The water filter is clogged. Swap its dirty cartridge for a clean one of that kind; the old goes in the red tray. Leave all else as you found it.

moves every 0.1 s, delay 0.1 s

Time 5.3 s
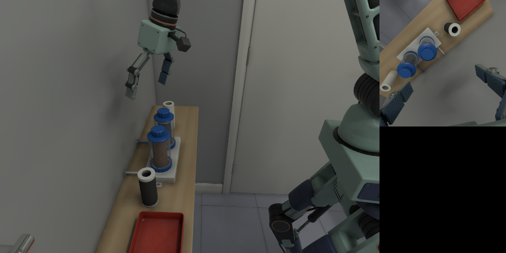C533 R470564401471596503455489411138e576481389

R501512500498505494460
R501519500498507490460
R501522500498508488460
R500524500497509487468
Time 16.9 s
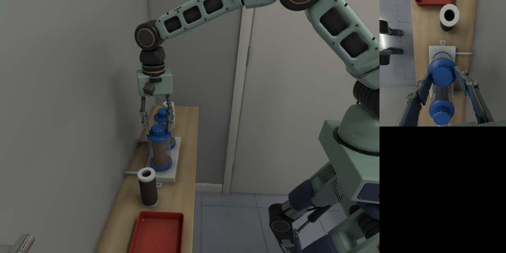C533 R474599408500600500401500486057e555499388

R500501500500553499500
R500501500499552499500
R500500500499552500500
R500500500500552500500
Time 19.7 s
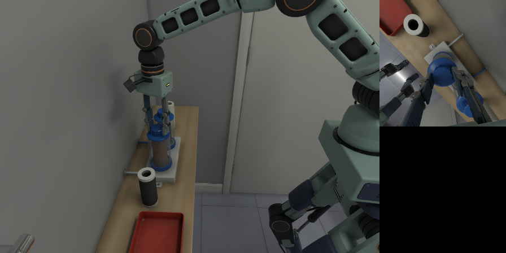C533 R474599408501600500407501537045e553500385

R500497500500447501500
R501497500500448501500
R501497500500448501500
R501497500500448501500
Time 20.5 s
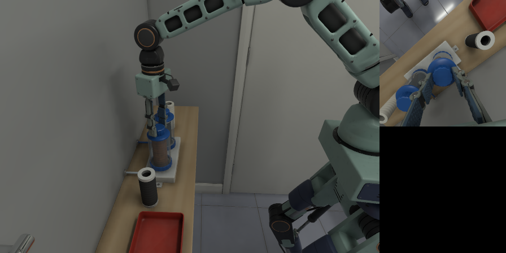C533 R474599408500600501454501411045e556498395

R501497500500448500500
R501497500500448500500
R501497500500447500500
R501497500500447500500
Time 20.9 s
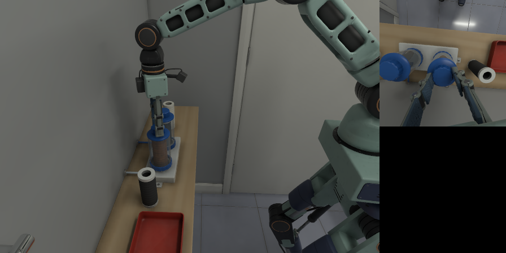C533 R474598408500600500539500408045e557499400

R501497501500448500500e502502516
R501497501501448500500
R501497501501447501500
R501497501500447501500
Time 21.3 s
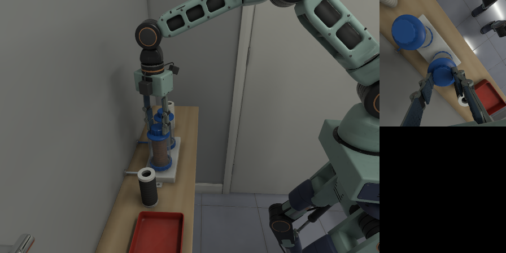C533 R474598408501600500589499454045e557500406

R501497501500448501500
R501497501500448501500
R501497501500447501500
R501497501500447501500
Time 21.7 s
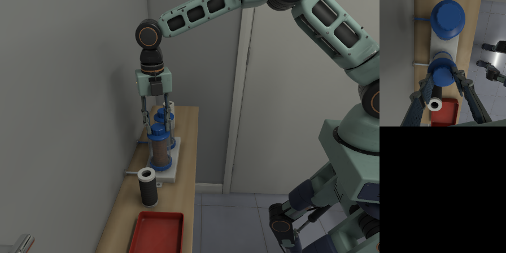C533 R474598408501600500592499539045e557502411

R501497501500448501500
R501497501500450501500
R501497501500457501500
R501497501500468501500
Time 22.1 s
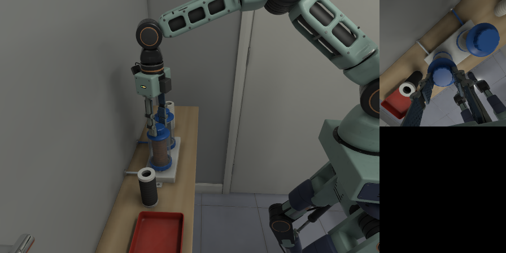C533 R474598408501600500538499592045e558504416

R501497501500483501500
hold
R501497501500499500500
hold
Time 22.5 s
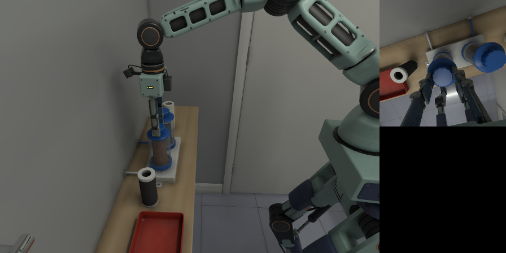C533 R474598408500600500509500600045e558504418

hold
R501497501500501500512
hold
hold
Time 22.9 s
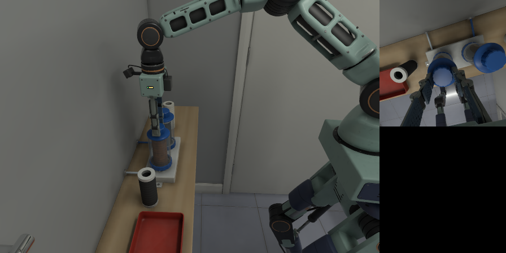C533 R474598408500600500508500600045e558504418

R500502499
R500502499500502500500
R500501499500513500500
R500500499500526500500
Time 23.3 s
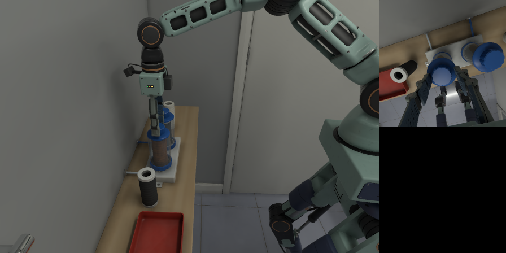C533 R474597408500600500510500600057e558504418

R500500499499538500500
R500500500499547500500
R500500500500550500500
R500500500500551500500
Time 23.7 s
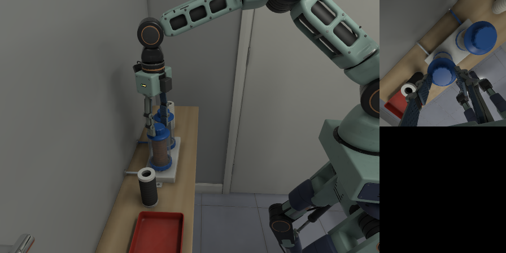C533 R474597408500600500550500586057e558502415

R500500500499551500500
R500500500499552500500
R500501500500552499500
R500500499500551499500
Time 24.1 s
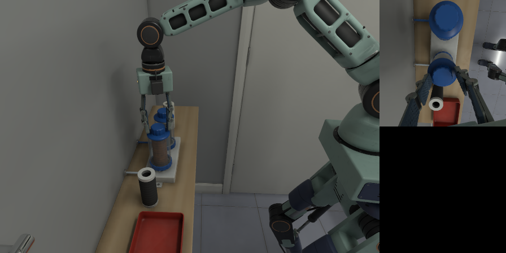C533 R474597408500600499598500518057e558500410

R500500500500550500500
R500500501499551500500
R500500500499551500500
R499500500500551500500
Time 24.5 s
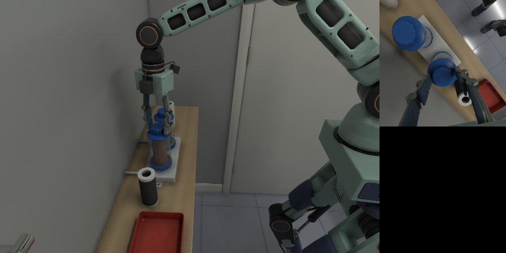C533 R474598408500600500583500445057e557499404

R500500500500551500500e499499491
R500500500499550500500
R501501500499551500500
R500500499500551499500
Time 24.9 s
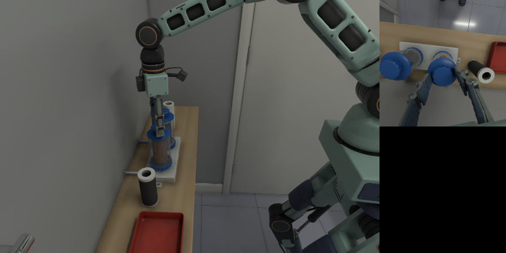C533 R474598408500600500532500405057e557498400

R500500499500551499500
R500501500499551500500
R500500501499550500500
R500500500500549500500
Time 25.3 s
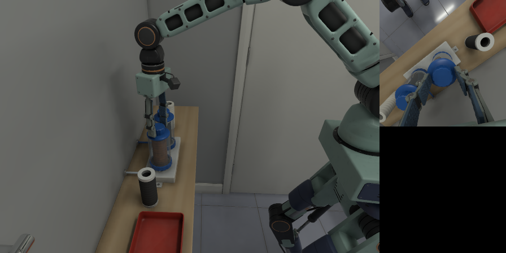C533 R474598408500600500448500414057e556498395

R500501500500542500500
R500500500500530500500
R500500500500516500500
R500500500
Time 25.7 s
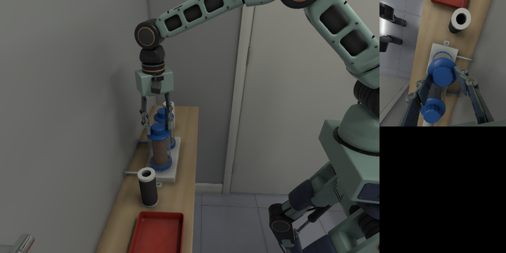C533 R474598408500600500408500460057e555498390

hold
R500500500500500500460
R500500500500500500460
R500500500500500500460
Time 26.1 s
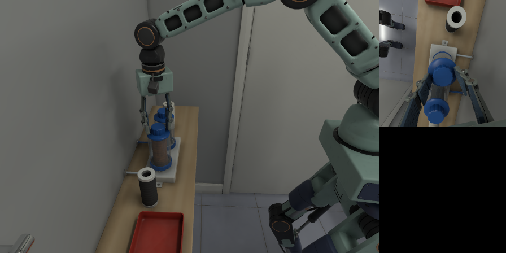C533 R474598408500600500407500464055e555498390

R500500500500499500460
R500500500500499500490
R500500500500500500490
R500500500500498500490
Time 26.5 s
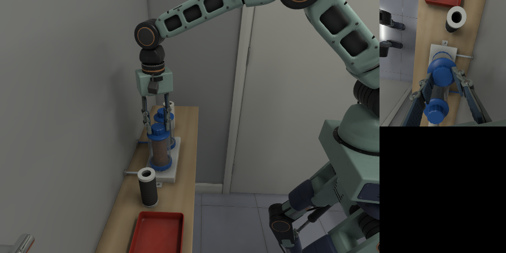C533 R474598408500600500407500464045e555498390

R500499500500488500500
R500499500500475500500
R500499500500463500500
R500498500500455500500
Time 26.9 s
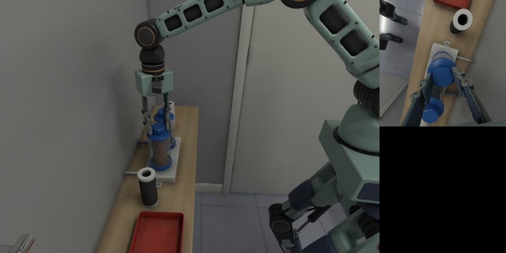C533 R474598408500600500412500453044e555498391

R501498500501452500500
R501498500501451500500
R501497500501451500500
R501497500501451500500
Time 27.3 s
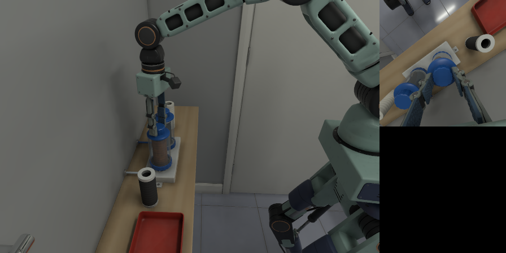C533 R474598408500600499460499408044e556498396

R501497500501451501500
R501496500501451501500
R501496500501451501500
R501496500502451501500
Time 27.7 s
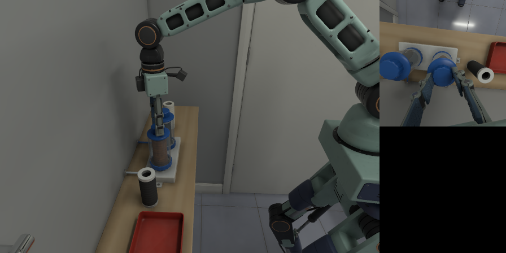C533 R474598408500600499540499408044e557499401

R501495500502450501500
R501495500501451501500
R501495500501451502500
R501495500501451502500
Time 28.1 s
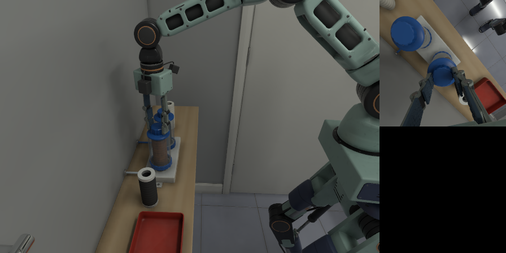C533 R474598408502600499591498459044e557500406

R501495500501451502500
R501495501500452502500
R501495501500461502500
R501495501500471502500
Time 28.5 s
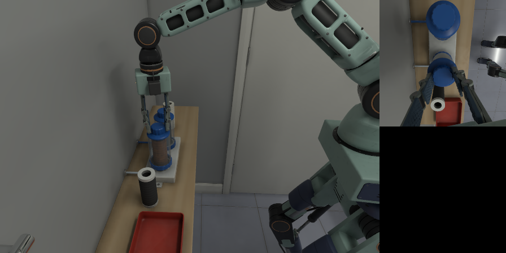C533 R474598408502600500595498530044e557502410

R500497500500484501500
hold
hold
hold
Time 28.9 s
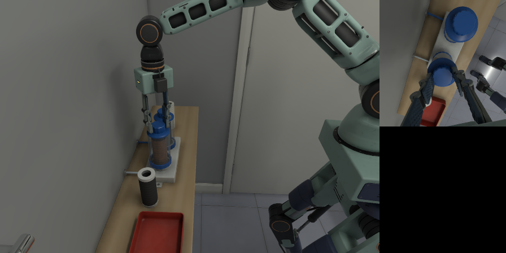C533 R474596408500600500583500555044e558501412

R501487500500504500500
R501474500500508500500
R500460500500511500500
R500451500500514500500
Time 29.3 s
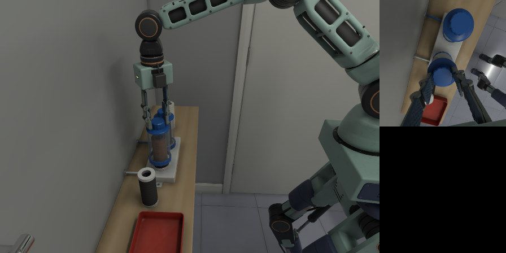C533 R474591408500600500587500550044e559500411

R500446500500516500500
R502447498500516500500
R509454492500516500500
R518462484500517500500
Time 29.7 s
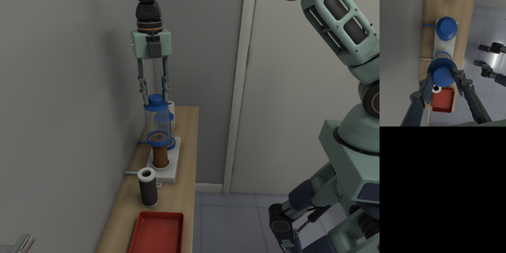C533 R474569407500600500596500529044e562495407

R528477473500518500500
R533493466500517500500
R529512466499517499500
R520527469499518499500
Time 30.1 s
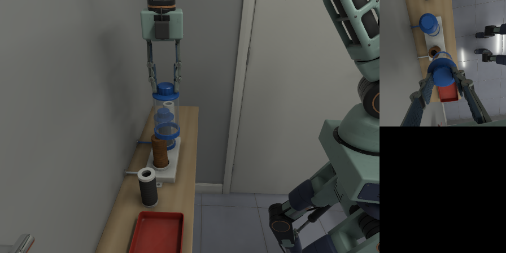C533 R485559397499600501600501504044e573484401

R509540475499518499500
R502547479499516499500
R499550481499516500500
R498550482500515500500e484511498
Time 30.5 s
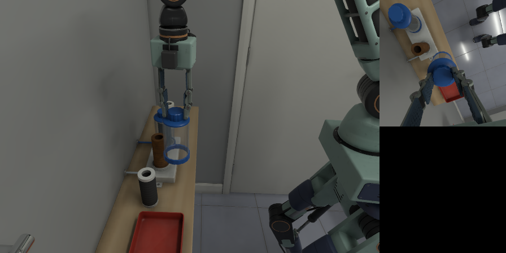C533 R490574386500600500598500478044e575483397

R499548483500513500500
R499547487500511500500
R499541493
R499533498
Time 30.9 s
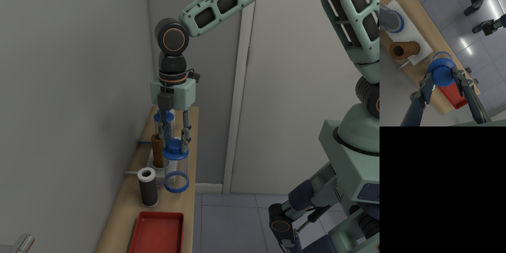C533 R490596379500600500591500459044e567488395

R500523500
R501515500
R501507500
R500502501
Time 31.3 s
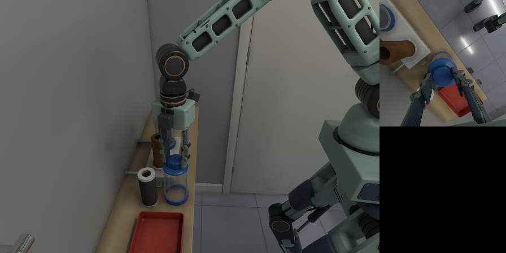C533 R490607378500600500591500458044e563491395

hold
R500501501500501500500
hold
hold
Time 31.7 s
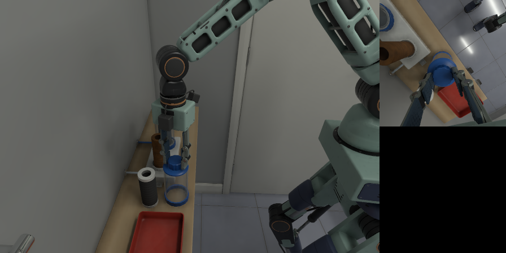C533 R489607378500600500590500457044e562492396

R501502500500500500515
hold
hold
hold
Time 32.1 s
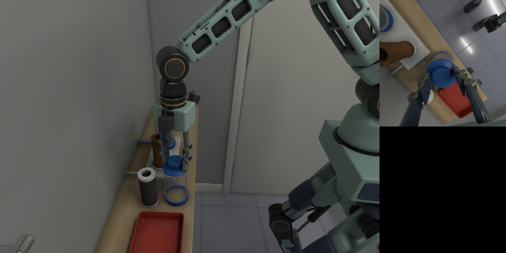C533 R490608378501600500590499457057e562492396

R499497500500500500525
R499488500
R500476501500500501500
R500466503500504502500
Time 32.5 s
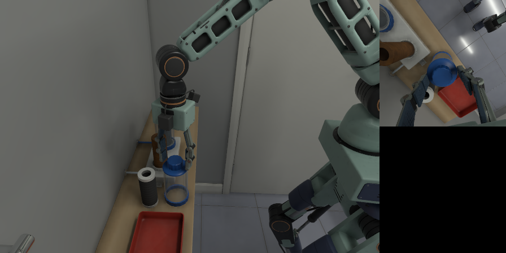C533 R489606378500600500590499457077e563491395

R499463506499509502500
R497476510498513502500
R496492513497516503500
R496500514497517504500
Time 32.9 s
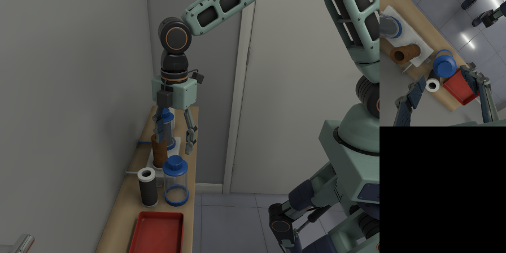C533 R489593381497600498585502447084e570486395

R496500513498517505500
R497500513498517504500
R496501514498517504500
R496502514498517504500
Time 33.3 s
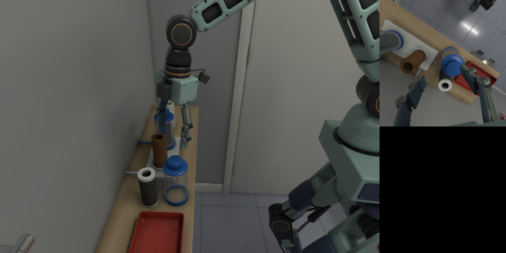C533 R487592386490599497570504429084e573484396

R496500514498518505500
R497500513497518505500
R497500514497517504500
R496501514498517504500
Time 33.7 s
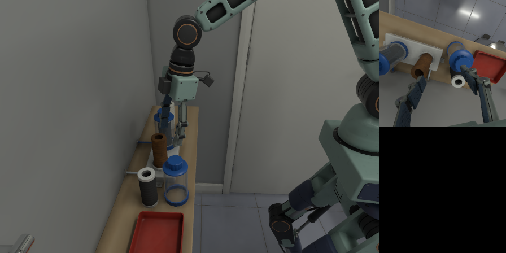C533 R486593392482598497545505411084e576482397

R496501514498517504500
R497500512498517504500
R497500514498517505500
R496500513498517505500
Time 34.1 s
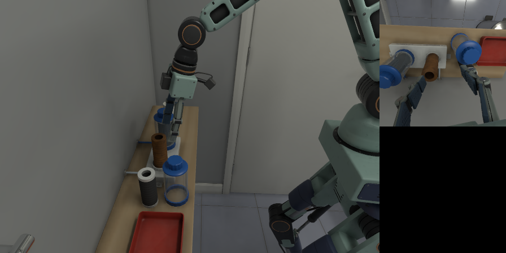C533 R484593398476597499521504402084e577481396

R496501513498517504500
R496501513498517504500
R496503512498515504500
R495509509498510503500
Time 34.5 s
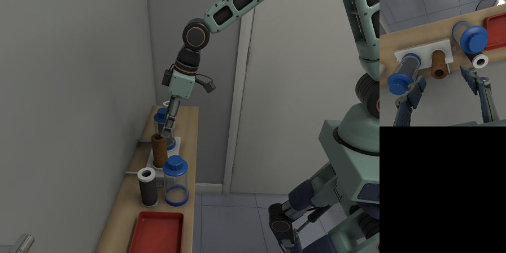C533 R482594404470595503495502400084e578480395

R494514505499506501500
R496511502
hold
hold
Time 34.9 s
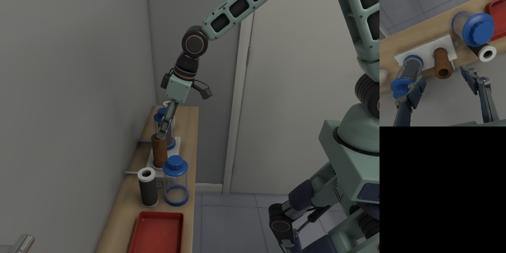C533 R480598407468595505484499401085e575482395

hold
R496510501
R492522501500500500486
R489532502
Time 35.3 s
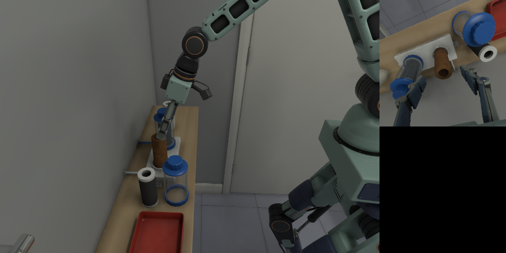C533 R480598407467594505484500401084e574483395

R487534502500500501480
R489529501
R493520501
R497509500
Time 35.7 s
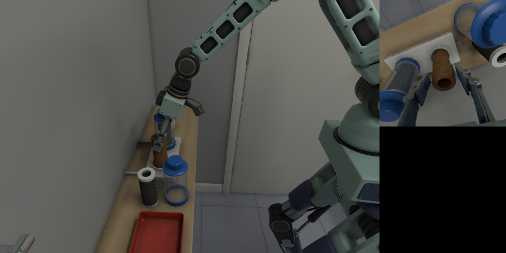C533 R475613407467594505484499401064e565490396

R499503500
hold
R500500500500500500460
R500500500500500500460
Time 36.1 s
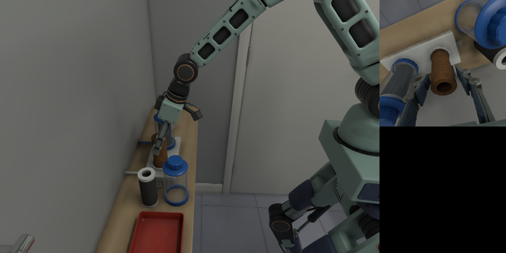C533 R474615408467594505484499401064e563491396

R500499500500500500460
R500500500500500500460
R500500500500500500490
R500500500500500500490
